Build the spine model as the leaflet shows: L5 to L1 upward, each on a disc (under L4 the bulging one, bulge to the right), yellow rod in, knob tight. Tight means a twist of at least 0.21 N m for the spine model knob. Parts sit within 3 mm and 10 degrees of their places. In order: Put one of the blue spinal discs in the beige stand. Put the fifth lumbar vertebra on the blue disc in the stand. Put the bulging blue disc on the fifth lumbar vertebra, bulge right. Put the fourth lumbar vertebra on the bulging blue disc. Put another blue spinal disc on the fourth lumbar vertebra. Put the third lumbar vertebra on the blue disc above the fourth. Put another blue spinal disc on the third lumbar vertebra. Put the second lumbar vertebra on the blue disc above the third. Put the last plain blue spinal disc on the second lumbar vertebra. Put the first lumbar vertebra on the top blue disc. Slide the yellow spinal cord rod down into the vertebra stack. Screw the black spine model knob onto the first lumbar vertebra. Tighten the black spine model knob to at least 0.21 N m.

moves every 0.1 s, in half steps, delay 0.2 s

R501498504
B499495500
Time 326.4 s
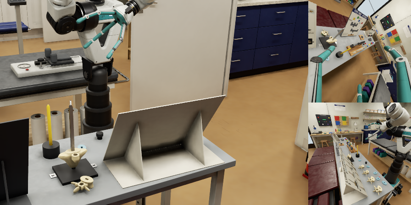C523 R448609646433550445426458553175t500404700i583548700m417548700e425520674

B497484500
R496498501 B495468500
B493454501
B491444501
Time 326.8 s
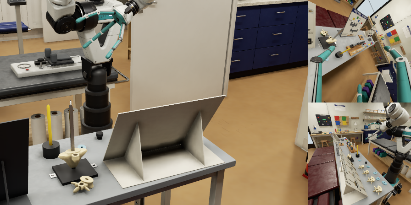C523 R446608646432549445426457553175t500404700i583548700m417548700e423520673

B490442501
B491446500
B493456500
B495470500
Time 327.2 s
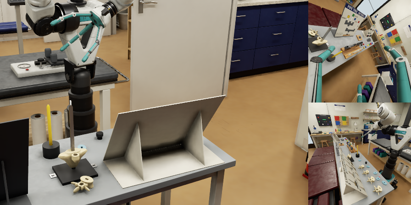C523 R423609633433550445426458552175t500404700i583548700m417548700e402520661

B497486500
hold
hold
hold
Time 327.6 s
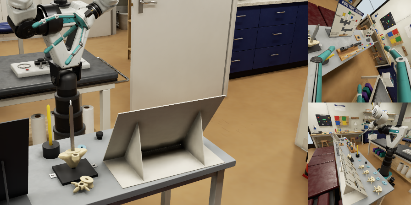C523 R413609627433551446426458552175t500404700i583548700m417548700e393520656

hold
hold
hold
hold
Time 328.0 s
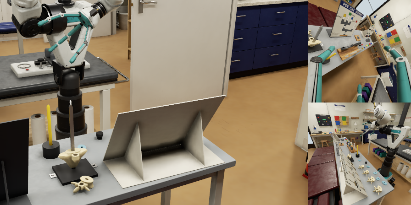C523 R416608629433549445426458552175t500404700i583548700m417548700e394520656

hold
hold
hold
hold
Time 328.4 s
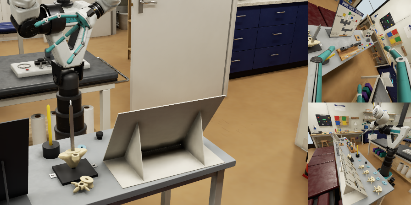C523 R414609628433550445426458552175t500404700i583548700m417548700e392520655

hold
hold
Rt500504499i496498499m504498499
Rt500516503i492495501m516491504
Rt500527506i491495501m524486506
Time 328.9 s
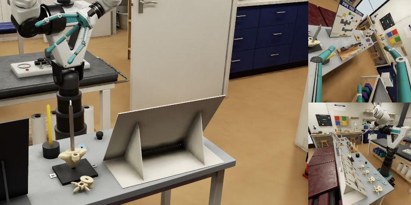C523 R415609628433550445426458552175t500404700i583548700m417548700e392520655

Rt500527505i489494502m524486505
Rt500527503i490494501m524486503
Rt500527501i491495500m524486501
Rt500527500i492495500m524486500
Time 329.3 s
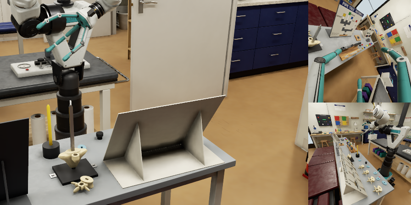C523 R415609628433550445426458552130t500434705i571541701m443533705e392520655

Rt500527498i492495499m523486498
Rt500527496i492495499m523487496
Rt500526495i493496499m523487495
Rt500518496
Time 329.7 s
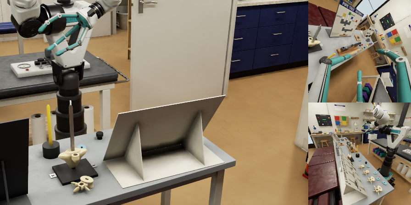C523 R415609628433550445426458552082t500464705i561535701m469518705e392520655

hold
Rm503498499
hold
hold
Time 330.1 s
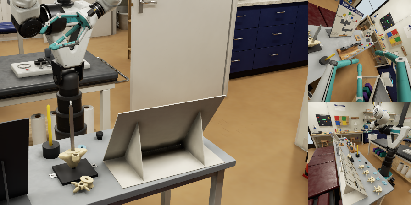C523 R415609628433550445426458552043t500491700i555531700m491505700e392520655

hold
R500496504
R500496506
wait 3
R517516504497496497500
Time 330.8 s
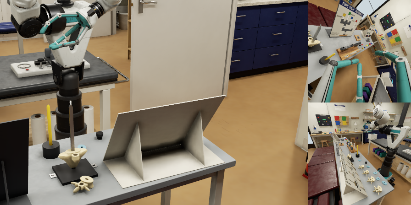C523 R415608628433550445426458552041t500491700i555531700m492504700e392520655

R535534506494492491500
R561558502492484484500
R581570498489478478500
R590578493486472471500e555534472
R591580490487468467500e545536467
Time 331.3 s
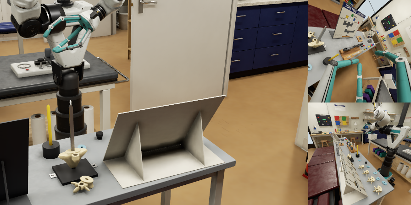C523 R421614628438551441422463550041t500491700i555531700m492504700e399522655

R586578490489466461500e532532466
R580576490493466460500e521534460
R574572492497466458500e508538450
R569570494499466460500e501538448
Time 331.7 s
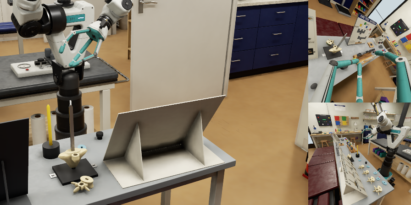C523 R434626625455555430411478540041t500491700i555531700m492504700e405526652

R566570493504466460500e494532453
R562568495505466459500
R561566497508466460500
R559568498512466461500
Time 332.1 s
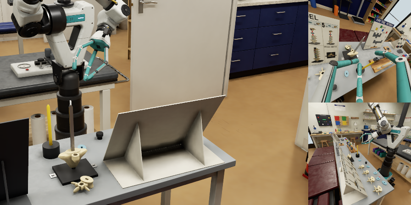C523 R447638623481561423403499523041t500491700i555531700m492504700e407531645

R558570501516466464500
R557572503520466464500
R555574508524466467500
R553576514526466468500e460554432
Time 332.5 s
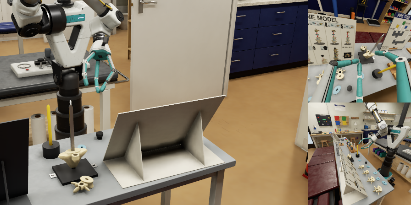C523 R459649622508566426402519506041t500491700i555531700m492504700e405536639

R547578522529466471500e458560433
R542580531533468474500e457566433
R533584545534468478500e456574431
R523586560538468481500e446596422
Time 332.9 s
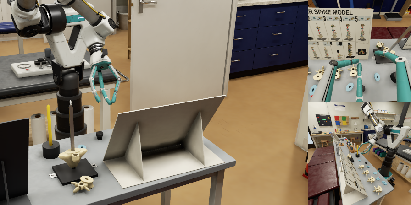C523 R469662624532572439407536492041t500491700i555531700m492504700e400544629

R508588576538468487500e441610420
R498586589539468489500e435624422
R487584593536470494500e439624434
R483580588531476496500
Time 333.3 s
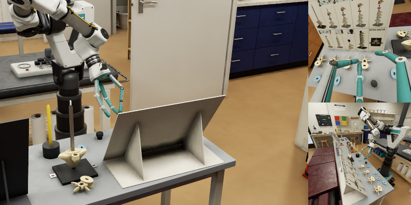C523 R474676634549578460413547485041t500491700i555531700m492504700e394557617

R485570570521484498500
R492558550513490499500e495576476
R496538529e496556484
R500520515
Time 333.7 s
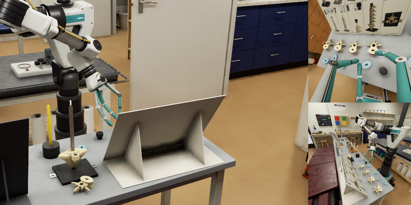C523 R472690649555582483417552482041t500491700i555531700m492504700e388578608

hold
hold
R500500504
hold
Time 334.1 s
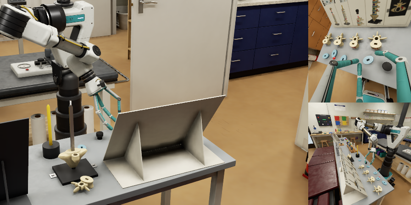C523 R472694652555582485417553482041t500491700i555531700m492504700e388582607

R501502504
R505518502
R510538503
R510552505e506562489
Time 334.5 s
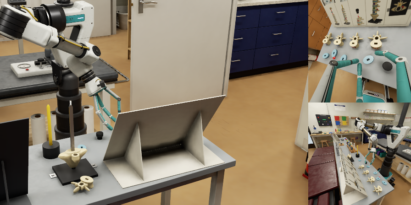C523 R472695652555582485417553482041t500491700i555531700m492504700e388582607

R508556503e497574488
R505546502e492566490
R501536502
R501522504
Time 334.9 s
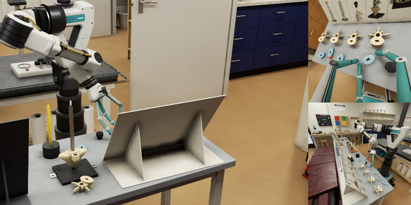C523 R474702652555582485417552482041t500491700i555531700m492504700e390590606

hold
hold
hold
Ri498501500
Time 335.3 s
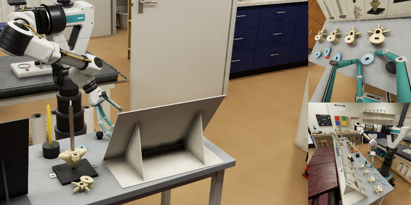C523 R474706652555582485417553482041t500491700i555531700m492504700e390596605

Ri497502499
Rt500502500i486494500m502499500
hold
Rt500502500
Ri494498500m502500499
Rm504500499
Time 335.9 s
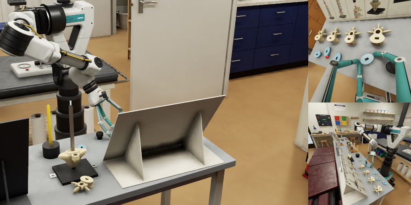C523 R474706652555582485417553482033t500493700i546527699m493504700e390596605

Rm506500498
Rm507500498
Rt500501499m508500497
Rm509500497
Rt500501500m510501497
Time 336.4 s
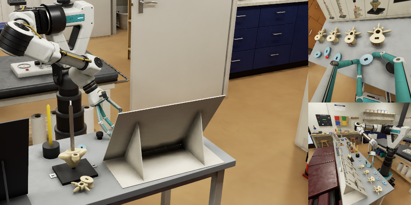C523 R474706652555582485417553482032t500493700i546526700m493503700e390596605

hold
Rm509501498
hold
hold
hold
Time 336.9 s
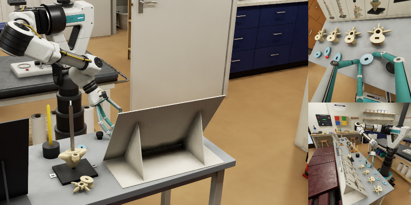C523 R474706652555582485417553482031t500494700i547526699m495503699e390596605

hold
R500498500
hold
hold
R501500502
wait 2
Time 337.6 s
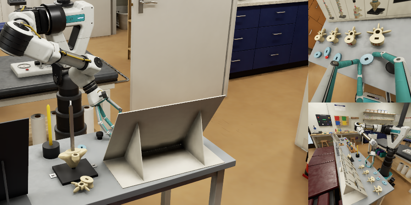C523 R474706652555582485417553482031t500494700i547527699m495503699e389596605

R501498502
R501494502
R501488502
R501478502
R501460497500502500500
R500442489500504500500e475450503
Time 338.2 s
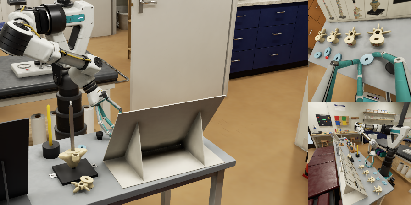C523 R474705652555582485417553482032t500494700i547528700m495503699e389596605

R498422468500510500500e459430505
R497408443500514500500e436416508
R493402421500518500500e416414511
R489402406500522500500
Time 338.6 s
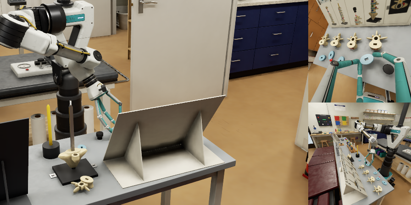C523 R474697649555582483417553484032t500494700i546528700m495503699e386589605

R481400402500524500500
R473396405500526500500e395440522
R463392416500528500500e394444527
R453388424498530501500e393458527
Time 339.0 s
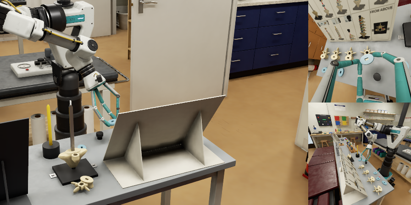C523 R471682634553582477415553494032t500494700i547528700m495503699e373577607

R448384432498530501500e387484525
R444382438500530500500e388498527
R442382441501530502500
R444382438501528502500
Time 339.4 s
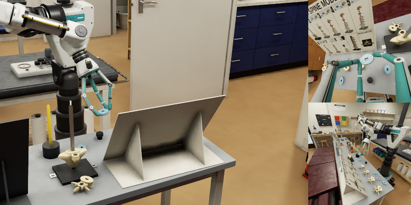C523 R464664621548582469415553507032t500494700i547528700m496503699e357569611

R444384434501526502500
R448388428498524501500
R450400423498522501500e427508527
R451414420498518501500e437512525
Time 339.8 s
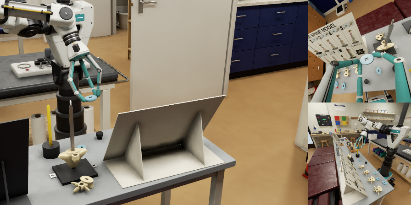C523 R455646610543582462417552520032t500494700i547528700m496503699e341569615

R458440426500512500500e445520519
R465464439
R478482459
R490492480498502501500
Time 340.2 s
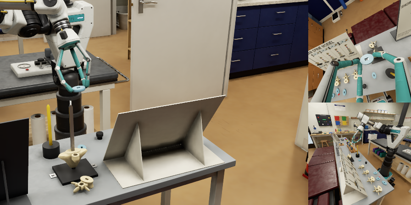C523 R447634597539582458419553528032t500494700i547528700m496503699e331570619

hold
R501496502
hold
hold
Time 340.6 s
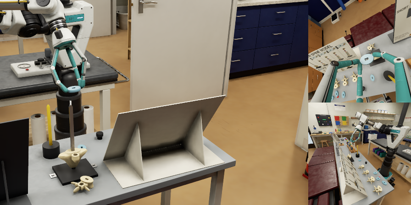C523 R445632593539582458420552528032t500494700i547528700m496503699e329572620

hold
hold
R501496504
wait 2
R499498481498500501500
R497500458497498503500
R495502444
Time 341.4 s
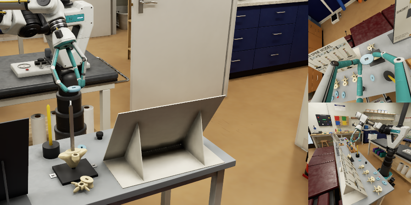C523 R445632593539582458420552528032t500494700i547528700m496503699e329571620

R496506446497498503500
R497508458496500501500
R498510473
R499510487
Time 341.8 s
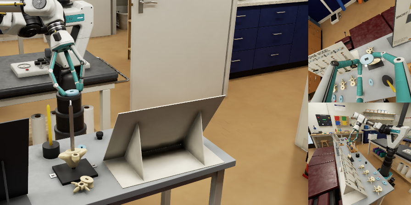C523 R444633584538582457419551527032t500494700i547528700m496503699e329573619

R499512496
R501512502
R500512504
R501512504
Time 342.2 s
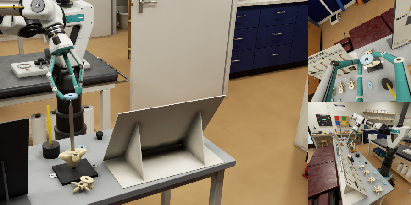C523 R444635582537582456419552527032t500494700i547528700m496503699e329574619

R501512502
R501518502
R500524504e496504501
R500528504e496510500
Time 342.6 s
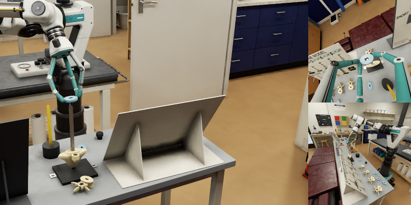C523 R444637581537582456419552527032t500494700i547528700m496503699e329575619

R500530504e496510500
R501530504e494520496
R501534502e493526494
R501548504e494534491
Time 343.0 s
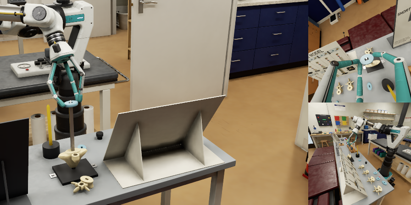C523 R444642582537582456419552526032t500494700i547528700m496503699e329576618

R501564504
R501578504
R501584504
R500586504
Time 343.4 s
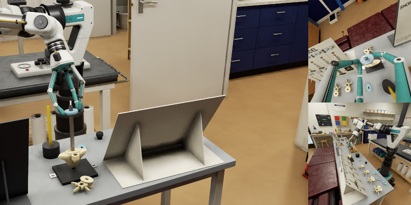C523 R444650581537582456419552527032t500494700i547528700m496504699e329579617

R500588504
R500588504
R501588502e510540487
R501586502
